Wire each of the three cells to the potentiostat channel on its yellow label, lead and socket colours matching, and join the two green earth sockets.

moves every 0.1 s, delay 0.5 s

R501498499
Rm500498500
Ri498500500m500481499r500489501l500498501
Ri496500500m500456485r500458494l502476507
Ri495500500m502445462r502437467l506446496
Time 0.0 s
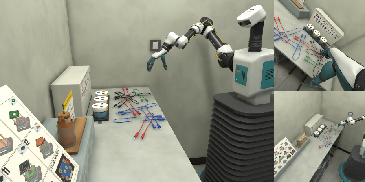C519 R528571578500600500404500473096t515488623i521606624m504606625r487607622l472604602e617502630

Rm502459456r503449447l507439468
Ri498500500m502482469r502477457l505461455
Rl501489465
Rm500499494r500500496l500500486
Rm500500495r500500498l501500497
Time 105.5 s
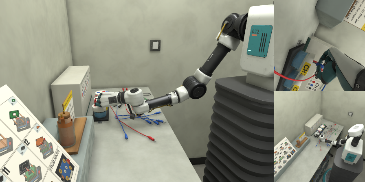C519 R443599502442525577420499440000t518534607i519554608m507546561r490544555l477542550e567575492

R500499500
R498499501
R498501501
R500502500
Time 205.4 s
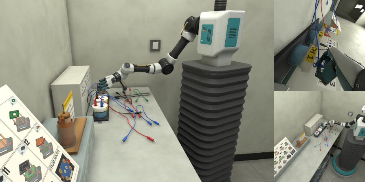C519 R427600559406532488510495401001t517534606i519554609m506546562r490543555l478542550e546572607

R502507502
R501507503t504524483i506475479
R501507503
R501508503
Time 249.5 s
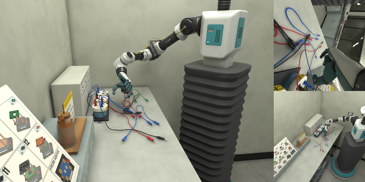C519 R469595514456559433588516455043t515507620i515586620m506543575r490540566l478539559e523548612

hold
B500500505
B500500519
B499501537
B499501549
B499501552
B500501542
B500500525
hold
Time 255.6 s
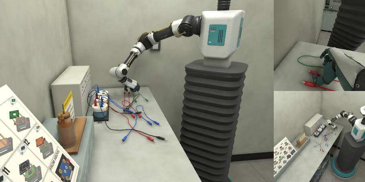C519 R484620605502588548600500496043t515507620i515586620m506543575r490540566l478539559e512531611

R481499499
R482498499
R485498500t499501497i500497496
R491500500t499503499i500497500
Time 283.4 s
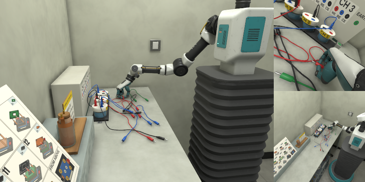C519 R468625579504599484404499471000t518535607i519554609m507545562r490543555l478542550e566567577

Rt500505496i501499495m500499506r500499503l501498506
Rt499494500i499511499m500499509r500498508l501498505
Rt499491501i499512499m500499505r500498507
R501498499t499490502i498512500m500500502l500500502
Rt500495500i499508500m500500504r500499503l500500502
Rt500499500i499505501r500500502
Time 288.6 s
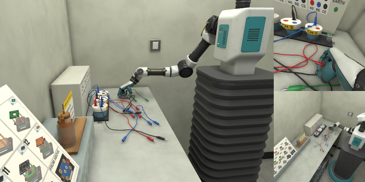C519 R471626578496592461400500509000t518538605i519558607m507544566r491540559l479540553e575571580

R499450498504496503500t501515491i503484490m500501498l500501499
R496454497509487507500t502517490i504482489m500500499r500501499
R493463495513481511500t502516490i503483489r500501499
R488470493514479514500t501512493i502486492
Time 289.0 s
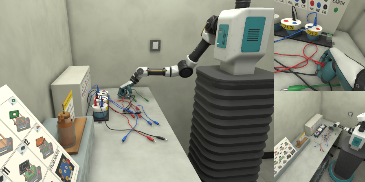C519 R471625578496592461400500509000t518538605i518557607m507545563r490542556l478541551e575571580

R485474491515478516500t501511494i503487493
R483476491516478517500
R483479490516480517500t502514492i503485491m500500501
R482479489516481519500t502517490i504483489
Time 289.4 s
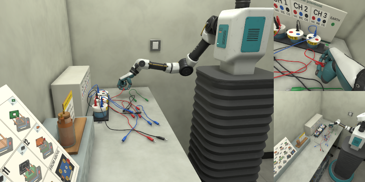C519 R470608578495594466400495501000t518537606i519557608m507545562r490542556l478542550e576569585

R481481489516482519500t502519488i504481487r500500501
R480481490518482520500t503521486i505479485
R480482490518483520500t503523484i505477483
R481484489518485520500t504524483i506477482
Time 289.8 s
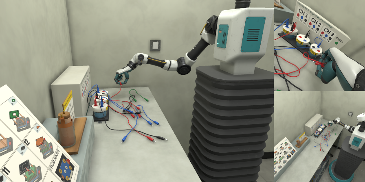C519 R463597576482597484408477468000t518537607i518557609m507545562r490543555l478542550e573567585

R481485489519486520500
R480486489520486520500
R480488489521487520500
R481491489522488520500
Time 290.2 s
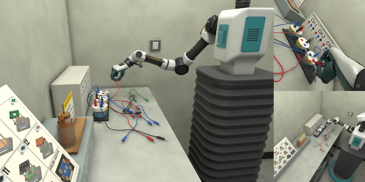C519 R454589573458591499429467438000t517537606i519557609m507545563r490543556l478542550e568566582

R483497490523490519500t503522485i505478484
R484503490524491518500i505479484r500500499
R489517492521493514500t503518489i504482488m500500499r499501499
R495535495513495509500t502514492i503486491m500501498r499501498l500500499
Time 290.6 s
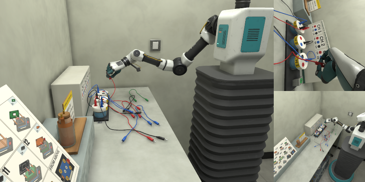C519 R443582569431571511456471415000t517537606i518556609m507545563r490543556l478542550e563566575

R499540498507498504500t502512493i503487492m500500499r500501499
R501529500l501500500
R501513500t502514492i503486491m500500501r500500501l501500501
R502504499t502513493i503487492m500500501
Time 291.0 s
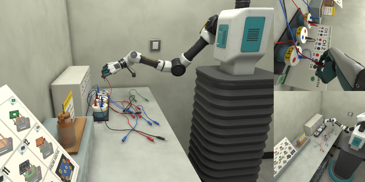C519 R436581565415549519473490404000t517537606i518556609m507545563r490543556l478542550e560566571

hold
hold
Rt501513493
hold
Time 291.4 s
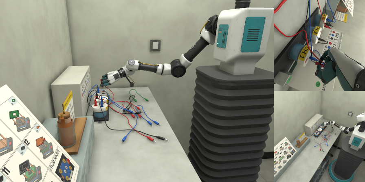C519 R433595564410539521477500403000t518537607i518556609m507545561r490544555l478542549e560567567

hold
hold
hold
R502497499
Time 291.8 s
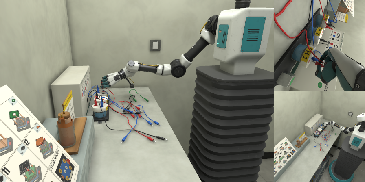C519 R434597564410539521477500403000t518537607i518556609m507545562r490544556l478542550e560567567

hold
hold
R501497500
hold
hold
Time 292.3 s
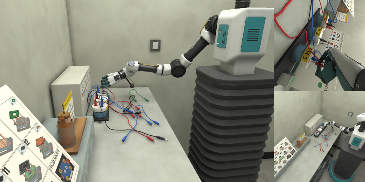C519 R434597564410539521477500403000t517537607i518556609m507545562r490544556l478542550e560567567

hold
hold
hold
R502499499500499503500
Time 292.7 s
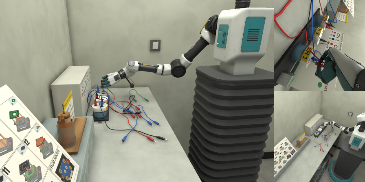C519 R434596565410539521477500403000t517537607i518556609m507545562r490544556l478542550e560567567

R504500500500500506500
R505500501500500508500
R504499501501500508500
R503500501501500506500
R502500500500500503500
R502501500500500502500
R502502499
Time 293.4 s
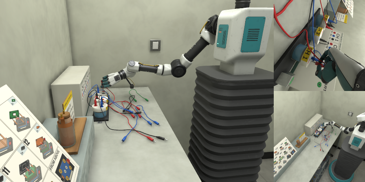C519 R434597565408534521477499403000t517537607i518556609m507545562r490544556l478542550e562568569

R502504499
R501503498
hold
hold
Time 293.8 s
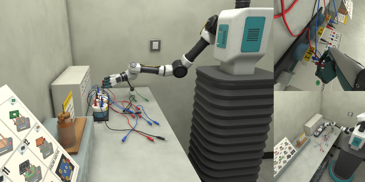C519 R435597565406528521478498403000t517537607i518556609m507545562r490544556l478542550e563568570

R502498499
hold
hold
R501498499
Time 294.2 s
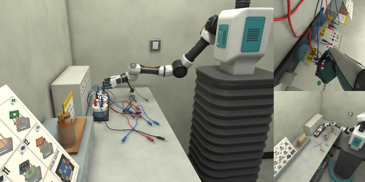C519 R435599566406527521478498403000t517537607i518556609m507545562r490544556l478542550e563568570

hold
hold
hold
R501501499
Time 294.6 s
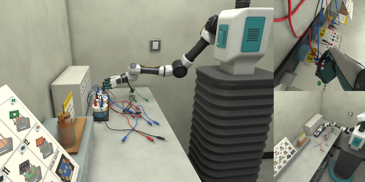C519 R435599565406527521478498403000t517537607i518556609m507545562r490544556l478542550e563568570

R501503499
R501505499t503513492
R502505499t503516491i503485490
R501504500t504518489i504483489
R502504500t503520487i504480486
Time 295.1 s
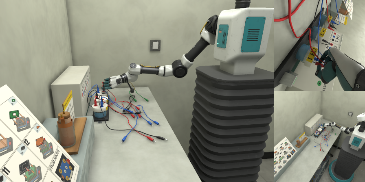C519 R435599566406527521478498403000t517537607i518556609m507545562r490544556l478542550e563568570

R502505500t504522485i505478484
R502506501t505524483i506477482
R502507501
R502508501
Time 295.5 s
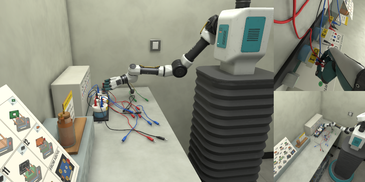C519 R435601565406527521478498403000t517537607i519556609m507545562r490544556l478542550e563568569

R502509502t505524483
R502508502
R503509502
R503510503
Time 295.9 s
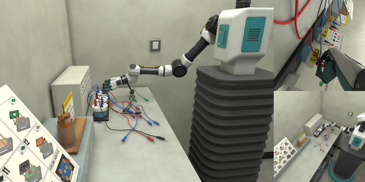C519 R435602566406526521478497403000t516537606i518557609m507545562r490544556l478542550e562567570

R503512503
R503513503
hold
R499500500500500500500
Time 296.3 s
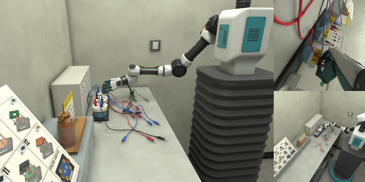C519 R435603566406526521478497403000t516537606i518557609m507545562r490544556l478542550e561567570

hold
hold
R499501500
hold
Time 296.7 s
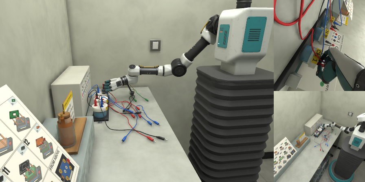C519 R435603566406526521478497403000t515538606i518557609m507545562r490544556l478542550e561567570

hold
R500500500
R501499499t505520486i505480485m500499502r500499501l500499501
Rt503509494i502491493m500498506r500498503l500500503
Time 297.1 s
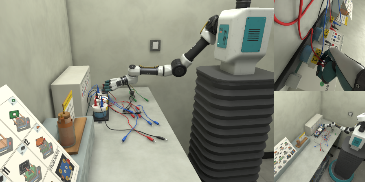C519 R435603566406526520478496403000t516538606i518557609m507545562r490544556l478542550e561567570

R501499499t502497500i500503498m500500508r500496507l501498505
R503497499t501493502i499507500m499501507r500498505l501497508
R506494498t501492502i499507500m499500505r500499504l501498506
R511488497t500495500m500499504r500500502
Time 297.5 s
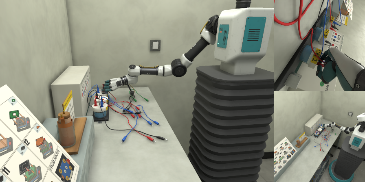C519 R435603566406526521478496403000t516537606i518557609m507545562r490544556l478542550e561567570

R516482496500500500500t500499499i500501500m500499503r500500502
R525475495497498498500r500500502
R531469495493495496500t500497500i500502500r500500502
R537468498488493490500r500500502
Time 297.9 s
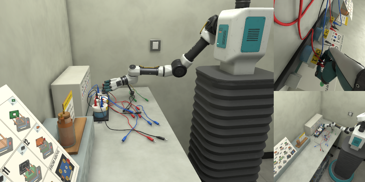C519 R436602566406526521478497403007t518531607i518563608m506545571r490540562l479539558e563568570

R540470501484491483500
R540476504483492478500
R539481506484494475500
R538487507485498473500
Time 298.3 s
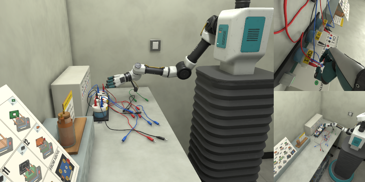C519 R443595564406529518480494402008t518530606i518564608m506543574r490540565l479539559e570572572

R536492507487501473500
R535497508488503472500
R533500508489505472500
R532503508490508472500
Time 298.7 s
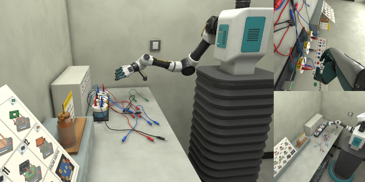C519 R462585565418557497486475404013t518527607i518566608m506544574r490540566l479539559e582567592

R531506508491509472500
R529509508492511473500
R527511508492512473500
R526513507492514474500
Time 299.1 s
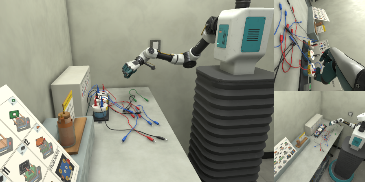C519 R475584568441580489473468409013t518527607i518566608m506544574r490540566l479539559e586560603

R525515507492515475500
R523518507492516476500
R520521507491517477500
R518525506490519479500
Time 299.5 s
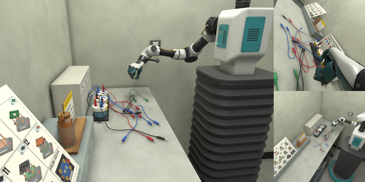C519 R489588571474595483449472419013t518527607i518566608m506544574r490540566l479539559e590551611

R515527504491520481500
R511533502492518486500
R506536501493514491500
R503530500496508495500
